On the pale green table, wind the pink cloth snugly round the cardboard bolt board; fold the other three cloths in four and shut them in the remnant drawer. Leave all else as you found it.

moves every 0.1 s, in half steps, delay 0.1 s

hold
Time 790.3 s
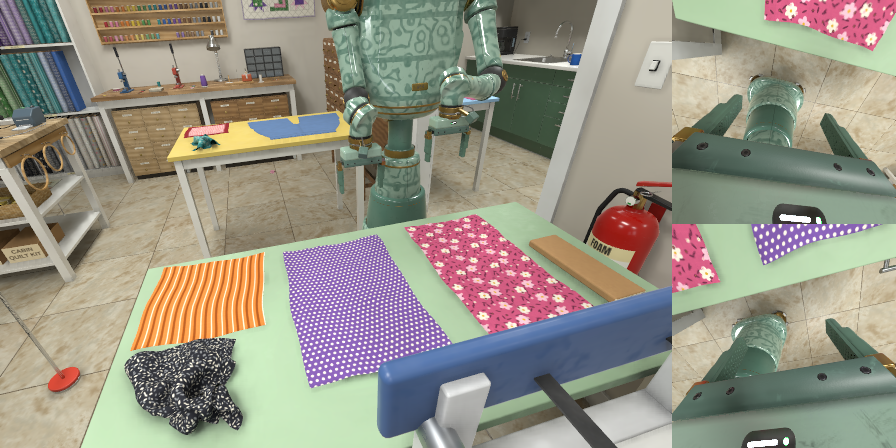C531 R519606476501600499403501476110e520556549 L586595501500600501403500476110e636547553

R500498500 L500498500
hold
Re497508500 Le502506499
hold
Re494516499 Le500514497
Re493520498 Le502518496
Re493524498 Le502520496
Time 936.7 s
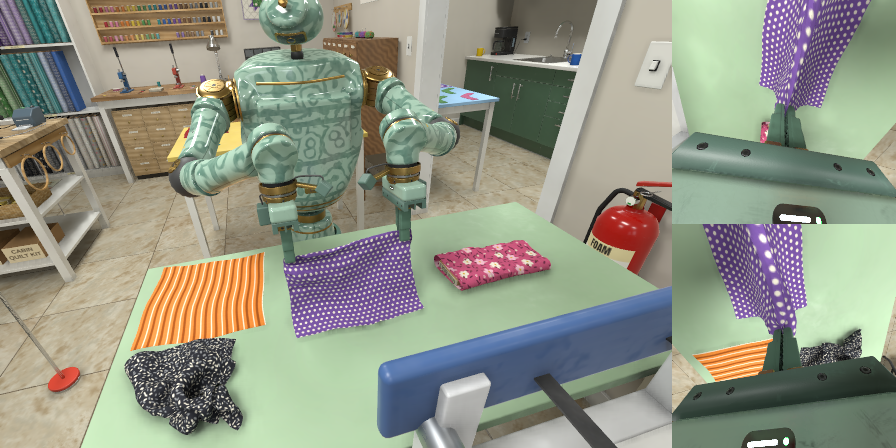C531 R477597382504599485523485404002e417570426 L535599397503599486476515596002e570565464

R504438492489500499500 L502438490487500497500
R504438492487500497500 L504438492487500497500
R501444492489500496500 L502444493489500496500
R501464494493500498500 L501464494
hold
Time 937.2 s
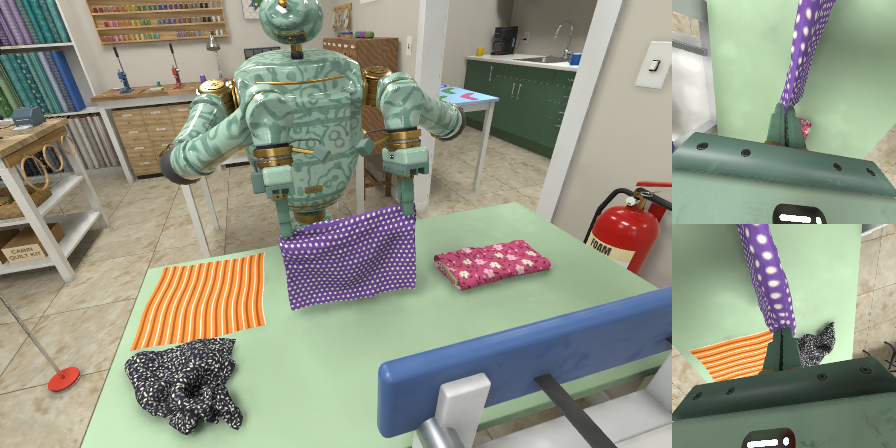C531 R477581379506597475523474406002e416561424 L535583394507597475477526594002e572556463

hold
hold
hold
R498498501
L500498503
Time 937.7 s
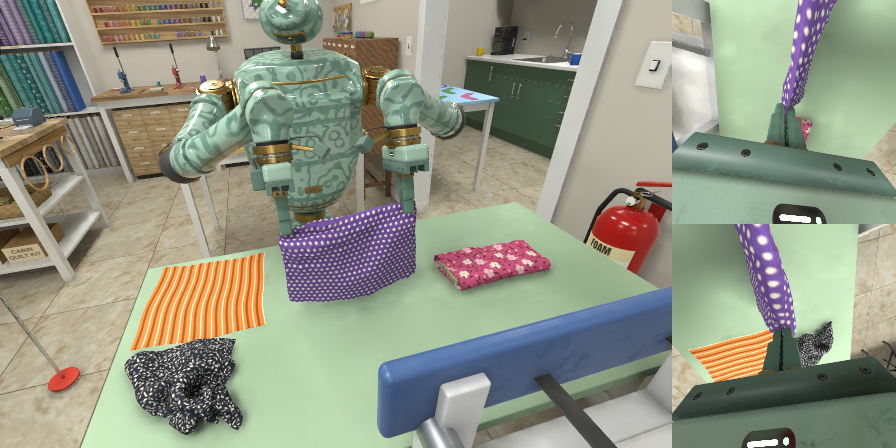C531 R477581379506597475523474406002e416560423 L535582394507597475477526594002e572555462

hold
hold
hold
hold
hold
hold
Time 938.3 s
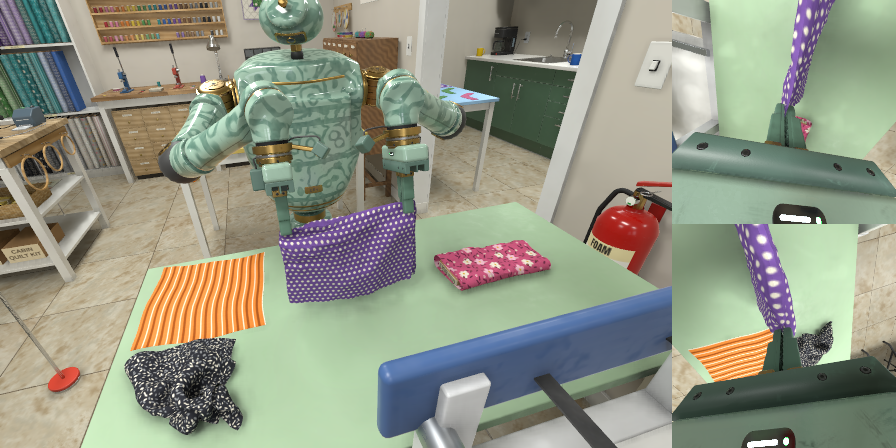C531 R477581379506597475523474406002e416560423 L535582394506597475477526594002e572555462

R497518518496500498500e488526507 L497518518494500499500
R492534535492500499500e473544512 L492534535492500499500
R489536543492500499500 L489538543492500499500
R489534543493500498500 L487534544493500498500
R489534546493500498500 L489534546495500497500e518532524
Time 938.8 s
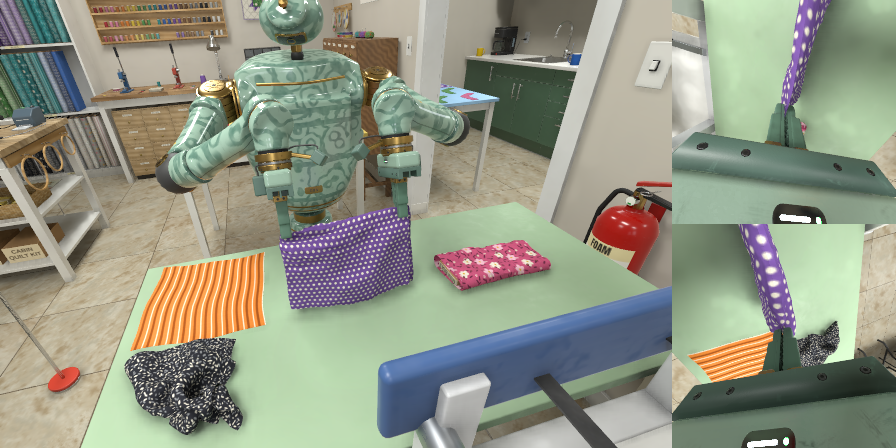C531 R476588386507595469523468408002e411567425 L533589401507595469477532592002e577560466

R490532547494500499500 L490532547496500498500
R490534547496500498500 L489534546494500499500
R489536546496500498500 L490536545494500499500
R489536543494500499500 L490536545496500498500
R489536543e481532521 L489536543496500498500
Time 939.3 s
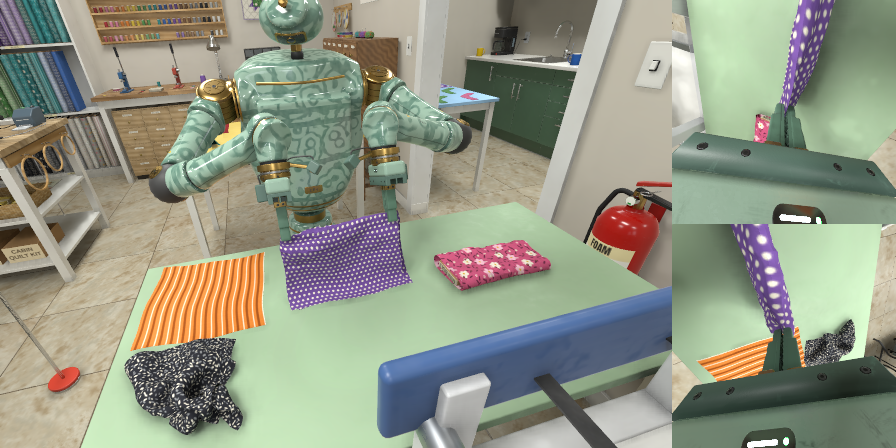C531 R472598399509593464522463410002e402575430 L530599414509593464477537590002e582568473

R490536545497500500500 L489538543496500498500
R490536545494500499500 L489538543496500498500
R489536543494500499500 L489536543496502498500
R489538543494500499500 L490536545494500499500
R489538543494500499500 L490538545494500499500e503534526
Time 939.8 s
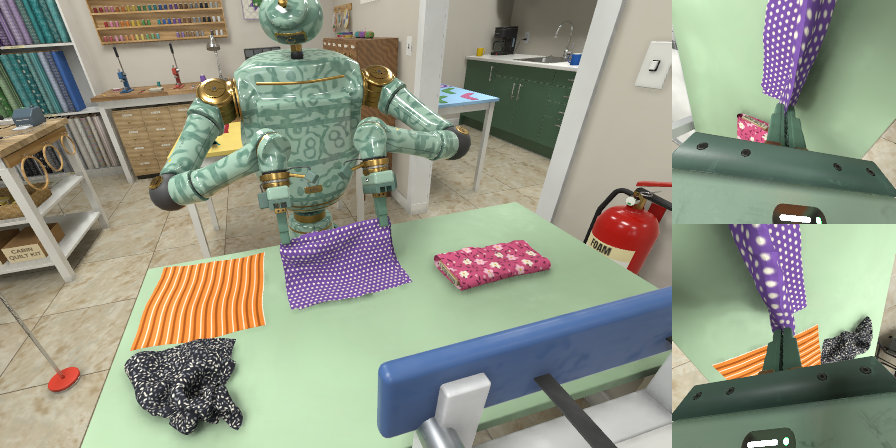C531 R470608411510591459522458412002e397583436 L527609426510591460478542588002e584575479

R490536545496500498500 L489536543496500498500e500534526
R490536545497500500500 L490536542496500498500
R489536543497500500500 L490536545496500498500
R490536545496500498500 L489538546497500500500
R490536545494500499500 L489536543497500500500
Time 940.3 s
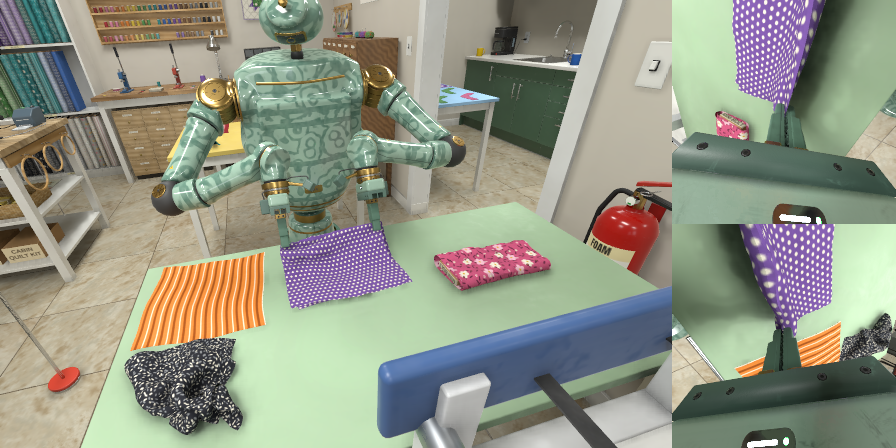C531 R467618423511589456521455413002e392591444 L525620438511589455479546586002e585584487

R489536543e485530536 L489536543496500498500
R489536543497500500500e484528537 L490536545496500498500
R489536546494500499500e482522535 L490538545496500498500
R490534542494500499500e483516530 L491534539496500498500
R495520525e490510516 L495520525497500500500
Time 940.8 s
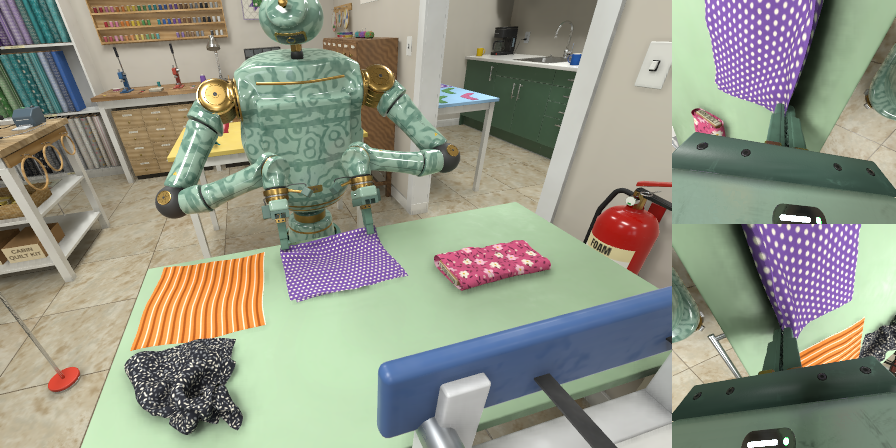C531 R464629435512587452520450416002e387598453 L522630450512587452479549585002e584591495

R498506510 L498506510
hold
hold
hold
R499488506503500500528 L498488507501500502528
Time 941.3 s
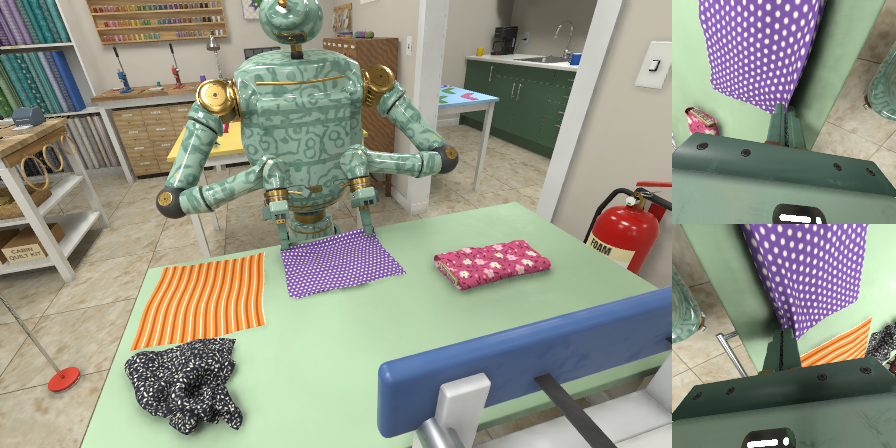C531 R463630437512587452520450416002e386599455 L521632452512587452479550584002e584593497

R498478510506500501500 L497478513504500502500
R498470510510500502500 L498470510510500502500
R500466503514500504500 L500466500515500503500
R504462489519500505500e519468451 L505462488521500503500
R506460476525500505500e514440429 L509462480525500505500
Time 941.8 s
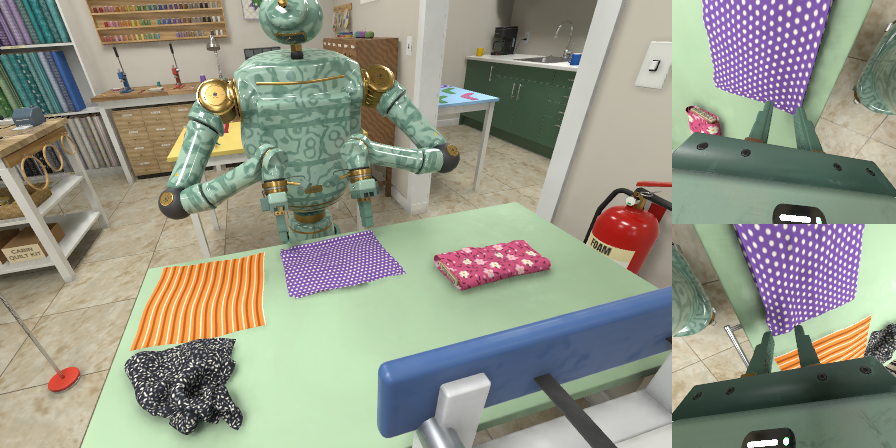C531 R463623438510591460522459412030e389599453 L521625453510591460478541588030e584592494

R507466468526500507500e511432431 L510466471526500507500
R509474461529500507500e512436443 L512472461529500507500
R512482451529500507500 L515480452529500507500
R515484446528500505500 L516486448526500507500
R510490465518500503500 L510492465517500504500
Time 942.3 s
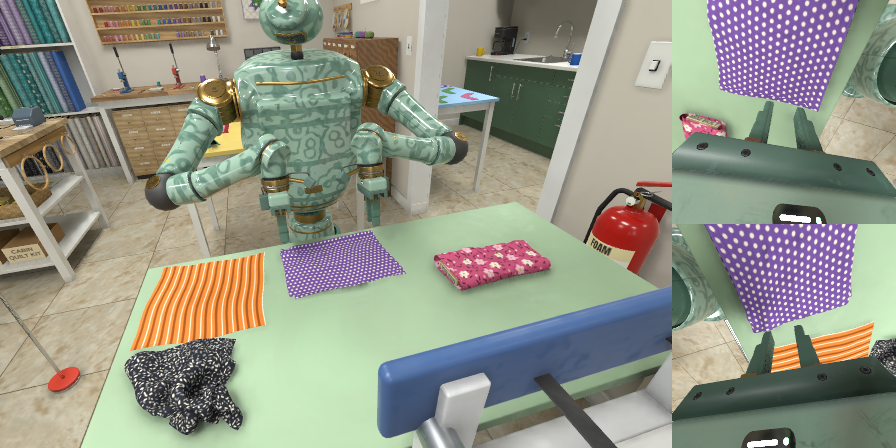C531 R466616427503599485524484404030e393583437 L524617443504599485477515596030e585581484

L504496489
hold
hold
hold
R500500500
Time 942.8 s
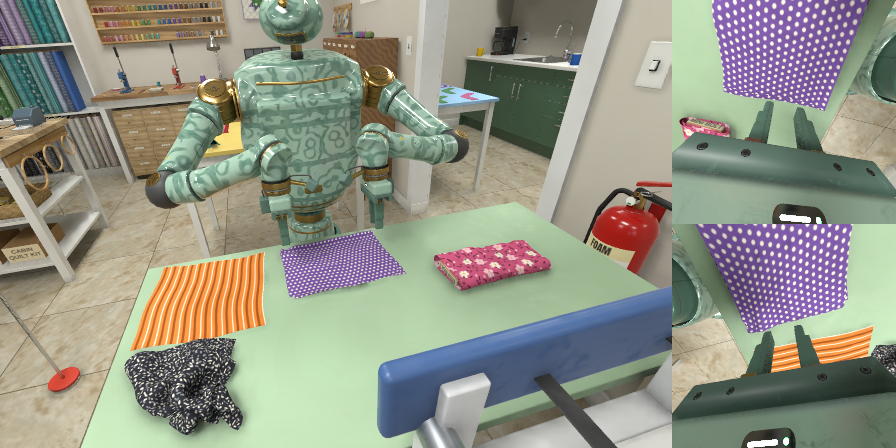C531 R467615424502599490524490403030e396581435 L525617440503599490477510597030e584578481

B500498500
B500491500
B500482500
B501473500
B501465500
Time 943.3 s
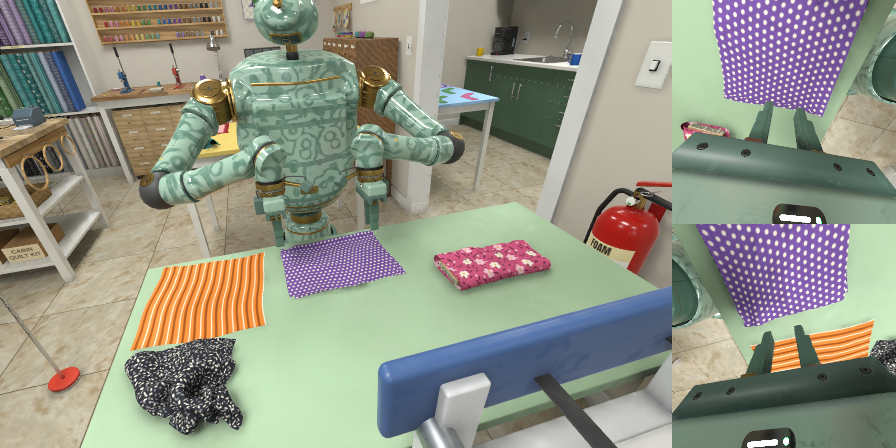C531 R462615423502599490524490403030e392581434 L520617438503599490477510597030e580579481

B500457500
B500451500
B501446500
B501443500
B501441500
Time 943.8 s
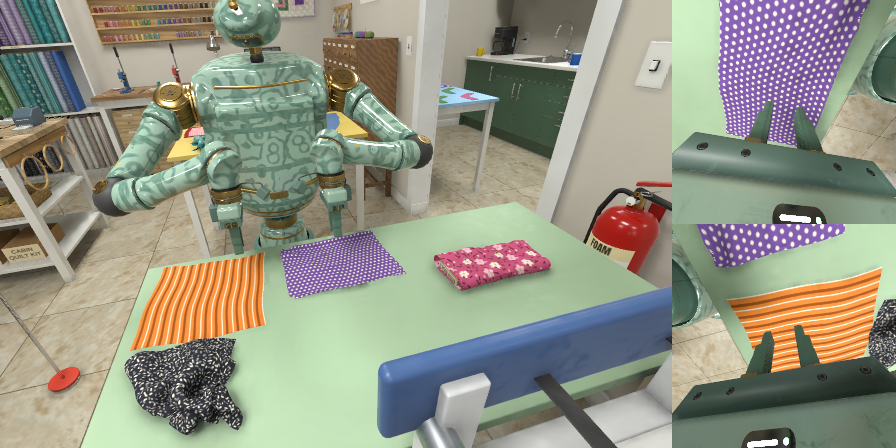C531 R436615416502599490524490403030e368581428 L495617431503599490477510597030e557579474

B501441500
B501442500
B501445500
B501450500
B500455500
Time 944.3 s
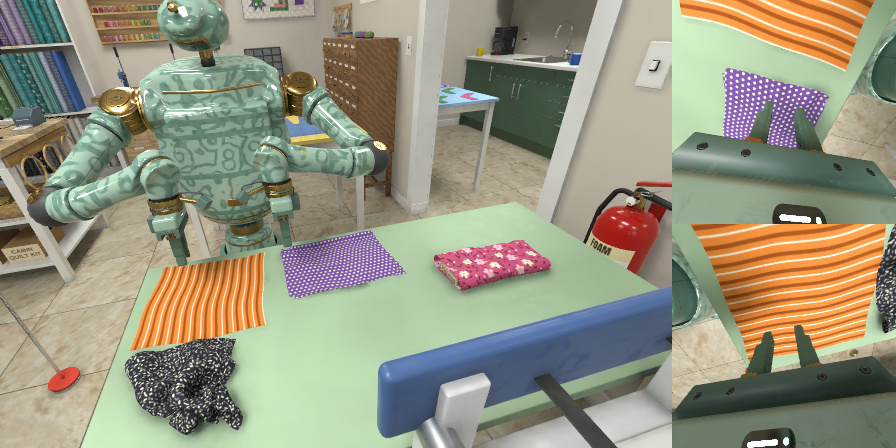C531 R405615407503599490524490403030e337581419 L464617423503599490477510597030e526579466

B500462500
B501470500
B501478500
B500488500
hold
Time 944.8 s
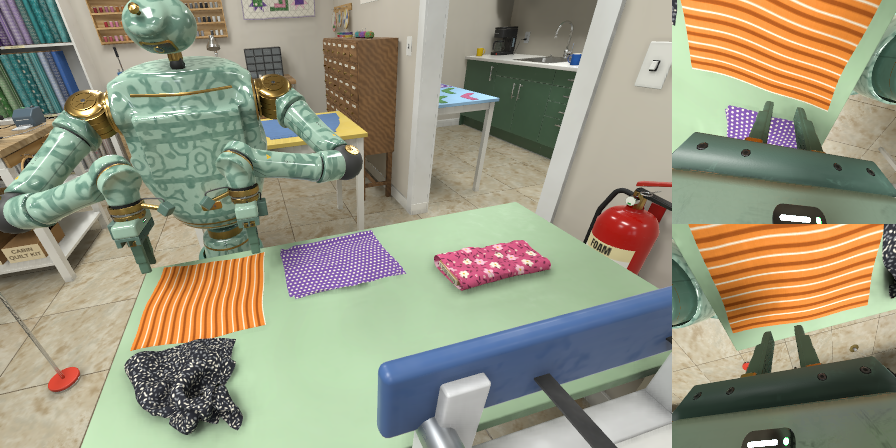C531 R388615403503599490524490403030e318581414 L447617418503599490477510597030e507579460

hold
hold
hold
hold
hold
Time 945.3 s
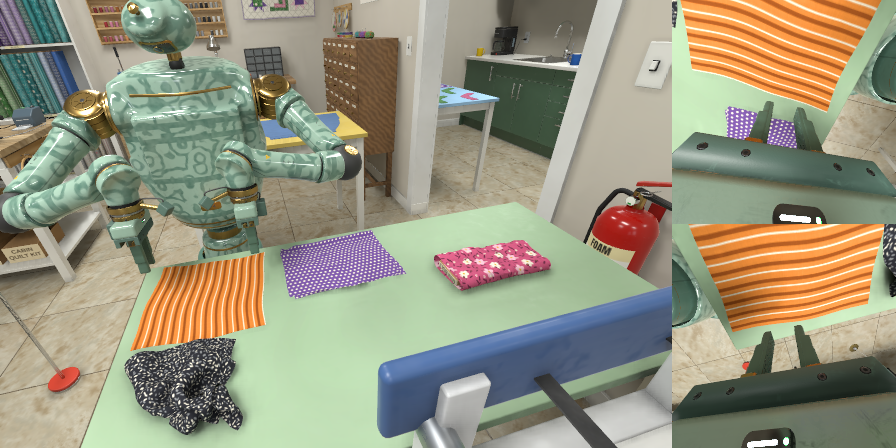C531 R388615403502599490524490403030e318581414 L447617418503599490477510597030e506579460

hold
R505518481504502502525 L502516475504502502525
R508534462510504502500 L505534449510502502500
R508540460511504501500 L505542446510502502500
R506538466508502501500 L503538456510504502500
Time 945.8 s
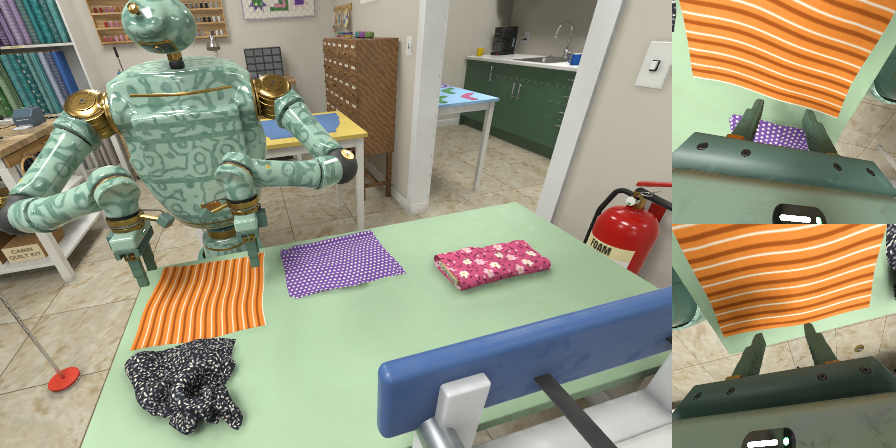C531 R390620398501600495522495403055e320583414 L448622411501600495477505597055e503581459

R505534478506502501500 L501534473507504502500
R503532487506502501500 L500532482504502502500
R502530490503502500500e513524515 L501532489
R502530493 L501530492
R500530497 L499526496e486522509
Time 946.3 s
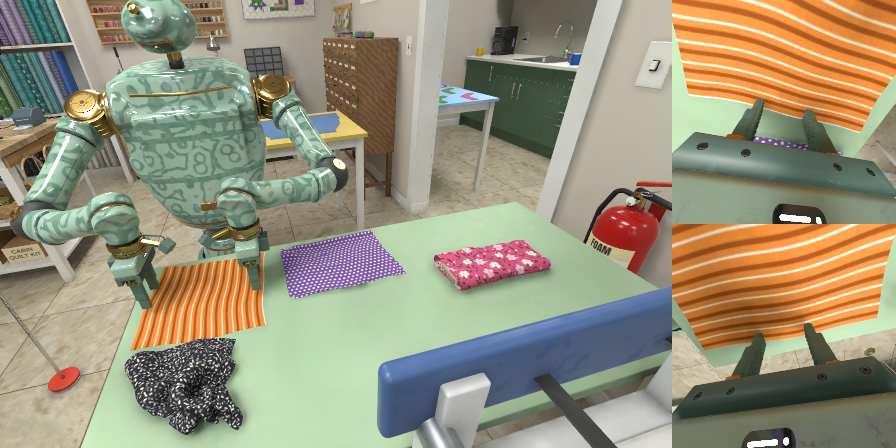C531 R391630392500600501520501402055e324589417 L448631405500600500480500598055e497586458

R499526498 L502524499e489522509
R500514500 L500516500
hold
hold
R500504500501500502496 L500506500500500500496
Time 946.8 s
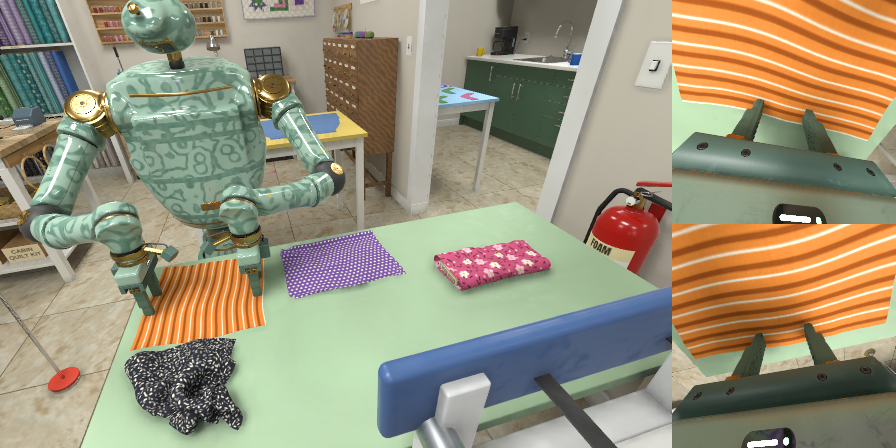C531 R391634392500600500520500402055e325592420 L448635404500600500480500598055e495589459

hold
R500504500500500500496 L500504500499500498496
L500504500499500498496
R498504501500500500496 L500504500500500500496
L500504500500500500496
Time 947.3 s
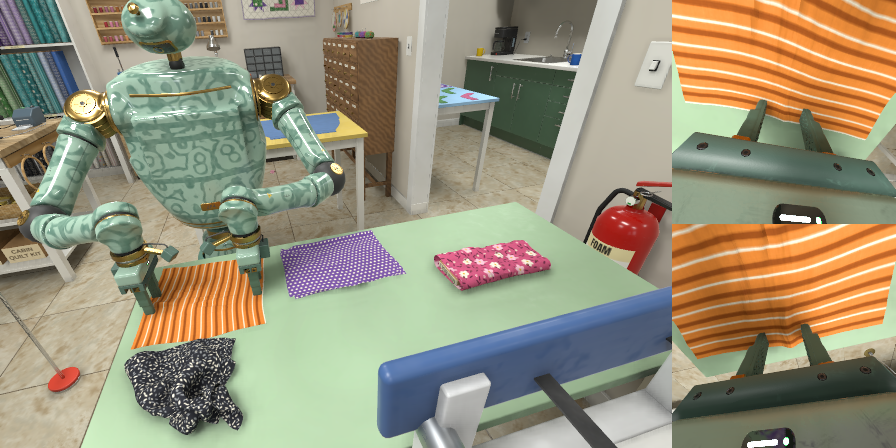C531 R391634392500600500520500402043e325592420 L448635404500600500480500598046e495589459

R500504500501500502496 L500504500499500498496
L501504502499500498496
R500504500500500500496 L500504500500500500496
L500504500500500500496
R500504503500500500496 L500504500500500500496
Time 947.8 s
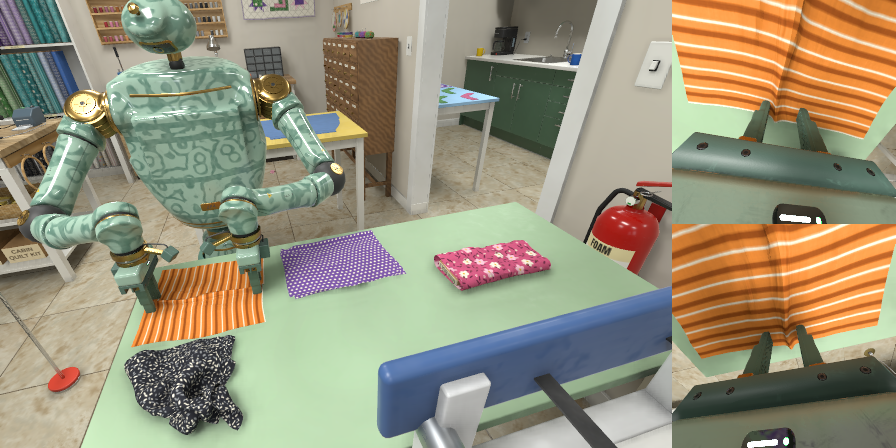C531 R391634392500600500520500402035e325592420 L448635404500600500480500598035e495589459

L501504502500500500496
R500504500501500502496 L500504500499500498496
L500504500499500498496
R500504500500500500496 L500504500500500500496
L500504500500500500496
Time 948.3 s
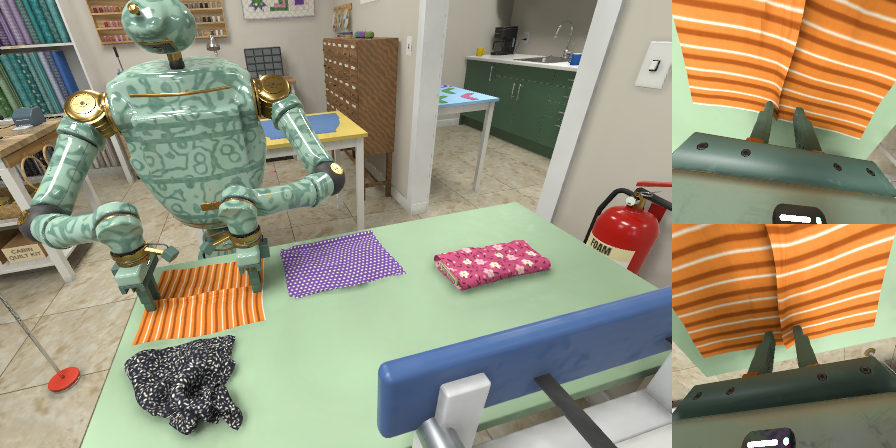C531 R391634392500600500520500402023e325592419 L448635404500600500480500598026e495589459

R498504501500500500496
L501504502500500500496
R500504500501500502496
L500504500500500500496
R498504501500500500496
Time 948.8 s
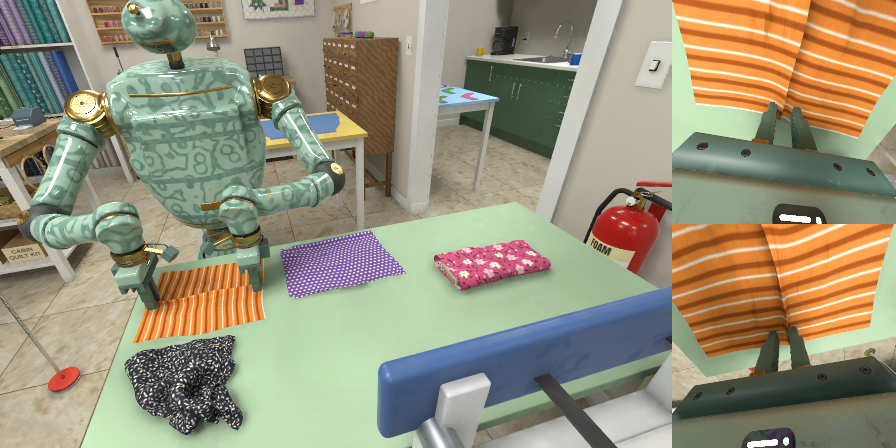C531 R391634392500600500520500402015e325592420 L448635404500600500480500598016e495589459

L501504502499500498496
R498504501500500500497
L501504502500500500497
R500504503501500502497
L502504499500500500497
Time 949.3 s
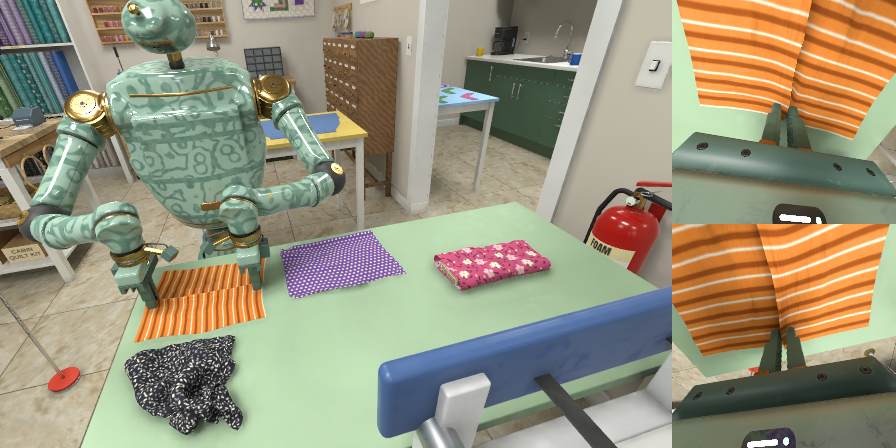C531 R391634392500600500520499402002e325592420 L448635404500600500480500598010e495589459

R498504501500500500497
L500504500500500500497
hold
R498504501501498502505
L501504502
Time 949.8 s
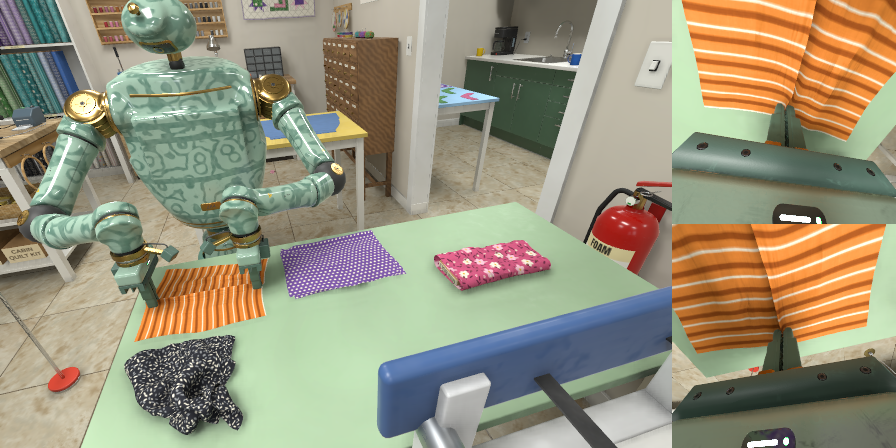C531 R391634392500600500520499402002e325592420 L448635404499600500480500598001e495589459

hold
L501504502502500499505
hold
hold
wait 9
R500482500500500500500 L500484500497500500500
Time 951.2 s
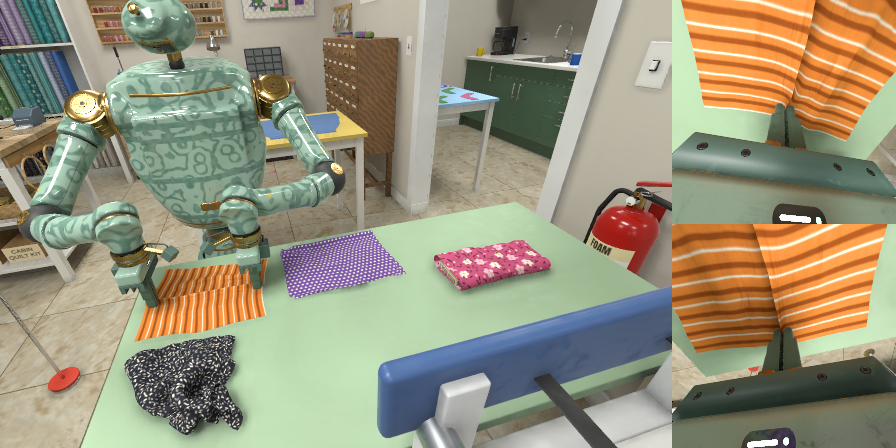C531 R391634392500600500521500402002e325592420 L448635404500600500480500598002e495589459

R500458497497500500500 L500462500496498498500
R501446494494500499500 L500448500496498498500
R501446494496500498500 L500448500496500498500
R502448493496498498500 L502448496496500498500
R502450490493498498500e500474484 L502450496494498499500
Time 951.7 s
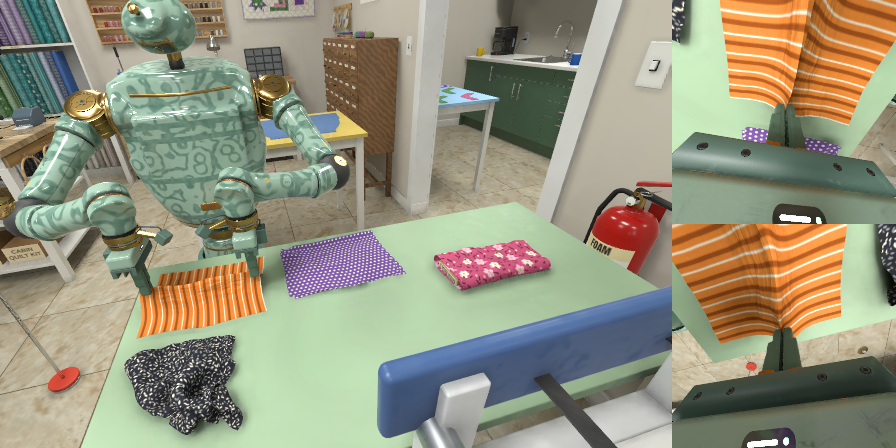C531 R391622391501600496521496402002e324586415 L448624404501600496479504598001e498584456

R503450487492498499500e501476486 L502452493492498499500
R503450485492498499500 L504450489490498498500
R503450482490498498500 L506450485490498498500e504474486
R503452479490498498500 L504452483492498499500e503476487
R506452476490498498500 L505450481490498498500e501472486
